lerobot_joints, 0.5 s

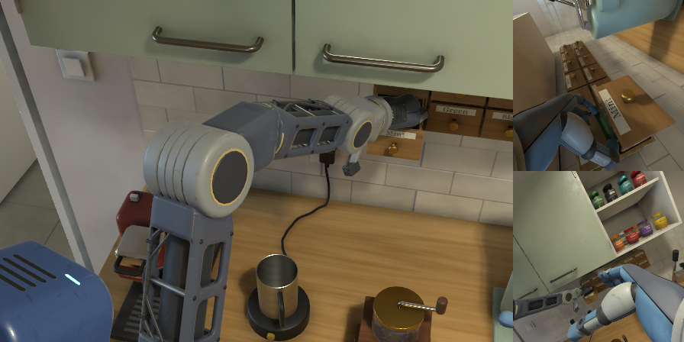R joints 26 -5 4 116 89 88 -32, 557 -48 647, -21 97 -14, 97 23 12, 81, tips 13 -10 103, 18 89 104, 3 90 105, -11 90 102. L joints 49 26 27 98 -15 -7 -64, 790 430 442, 45 71 -55, -86 50 -7, 35, tips 14 -7 96, 13 -71 96, 5 -38 52, -9 -36 47. Torso joints 728. Camera 131 -263 1210, 34 63 -70, 86 -51 -5
{"right_j1.pos": 26.4, "right_j2.pos": -4.8, "right_j3.pos": 3.9, "right_j4.pos": 115.9, "right_j5.pos": 88.9, "right_j6.pos": 87.6, "right_j7.pos": -31.8, "right_grip.pos": 100, "right_thumb_x.pos": 12.5, "right_thumb_y.pos": -10.3, "right_thumb_z.pos": 103.3, "right_index_x.pos": 17.8, "right_index_y.pos": 89.0, "right_index_z.pos": 104.3, "right_middle_x.pos": 3.3, "right_middle_y.pos": 89.6, "right_middle_z.pos": 105.3, "right_ring_x.pos": -10.6, "right_ring_y.pos": 89.9, "right_ring_z.pos": 102.2, "left_j1.pos": 48.6, "left_j2.pos": 25.6, "left_j3.pos": 27.3, "left_j4.pos": 97.9, "left_j5.pos": -15.1, "left_j6.pos": -7.1, "left_j7.pos": -63.7, "left_grip.pos": 44, "left_thumb_x.pos": 13.6, "left_thumb_y.pos": -6.7, "left_thumb_z.pos": 95.6, "left_index_x.pos": 12.7, "left_index_y.pos": -71.3, "left_index_z.pos": 96.0, "left_middle_x.pos": 5.2, "left_middle_y.pos": -37.5, "left_middle_z.pos": 52.5, "left_ring_x.pos": -8.7, "left_ring_y.pos": -35.9, "left_ring_z.pos": 46.6, "t1.pos": 727.7}

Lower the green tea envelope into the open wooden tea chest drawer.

{"right_j1.pos": 26.4, "right_j2.pos": -4.8, "right_j3.pos": 3.9, "right_j4.pos": 115.9, "right_j5.pos": 88.9, "right_j6.pos": 87.6, "right_j7.pos": -31.8, "right_grip.pos": 100, "right_thumb_x.pos": 12.5, "right_thumb_y.pos": -10.3, "right_thumb_z.pos": 103.3, "right_index_x.pos": 17.8, "right_index_y.pos": 89.0, "right_index_z.pos": 104.3, "right_middle_x.pos": 3.3, "right_middle_y.pos": 89.6, "right_middle_z.pos": 105.3, "right_ring_x.pos": -10.6, "right_ring_y.pos": 89.9, "right_ring_z.pos": 102.2, "left_j1.pos": 48.6, "left_j2.pos": 25.6, "left_j3.pos": 27.3, "left_j4.pos": 97.9, "left_j5.pos": -15.1, "left_j6.pos": -7.2, "left_j7.pos": -63.7, "left_grip.pos": 64, "left_thumb_x.pos": 13.4, "left_thumb_y.pos": 8.1, "left_thumb_z.pos": 103.8, "left_index_x.pos": 12.5, "left_index_y.pos": -85.5, "left_index_z.pos": 104.6, "left_middle_x.pos": 5.2, "left_middle_y.pos": -36.5, "left_middle_z.pos": 56.5, "left_ring_x.pos": -8.7, "left_ring_y.pos": -34.9, "left_ring_z.pos": 50.6, "t1.pos": 727.8}
